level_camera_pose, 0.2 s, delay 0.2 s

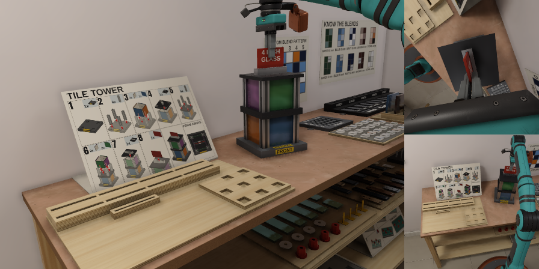R 224 45 1110, 0 100 0, -35 0 94, 4. Base. Camera 371, -1 27 96, 100 5 0
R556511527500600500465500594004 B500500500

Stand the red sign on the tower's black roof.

R556515528500600500465500594000
